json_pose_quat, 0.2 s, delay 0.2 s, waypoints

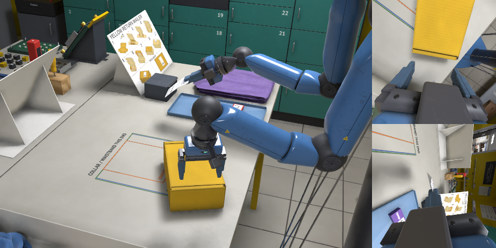R 549 -337 200, 87 -7 -48, 48 -3 88, 0. L 469 178 162, 5 -20 -98, -98 -21 0, 94. Base. Camera 437 1120 877, 7 -86 -51, -100 -9 2
{"right": {"position": [0.549, -0.337, 0.200], "rotation": [0.374, 0.630, 0.587, 0.344], "gripper": 0.000}, "left": {"position": [0.469, 0.178, 0.162], "rotation": [0.064, 0.775, -0.623, 0.082], "gripper": 0.094}, "base": [0.000, 0.000, 0.000]}

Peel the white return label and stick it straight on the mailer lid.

{"right": {"position": [0.525, -0.218, 0.200], "rotation": [0.350, 0.596, 0.624, 0.363], "gripper": 0.002}, "left": {"rotation": [0.059, 0.775, -0.623, 0.082]}, "base": [0.001, -0.001, 0.000]}
